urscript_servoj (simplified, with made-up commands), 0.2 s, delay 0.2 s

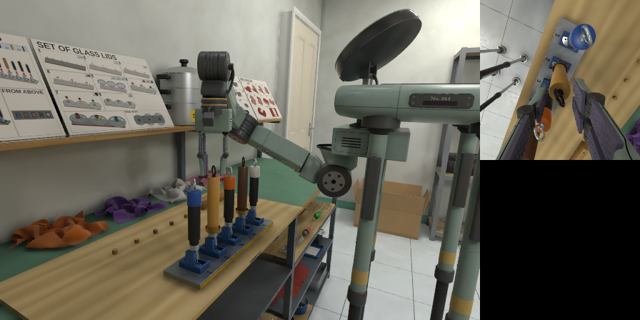R joints -9 112 -62 91 -64 116 -2, 453 389 263, 0 0 -100, 91 41 0, 34. Torso joints 619. Base. Camera 51 986 427, 47 -86 -19, -87 -48 3
servoj([-0.1584, 1.9620, -1.0763, 1.5941, -1.1194, 2.0162, -0.0326])
rq_move(182)
set_torso([0.619])
set_base([0.000, 0.000, 0.0000])

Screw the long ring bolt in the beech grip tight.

rq_move(237)
set_base([0.000, 0.000, -0.0001])
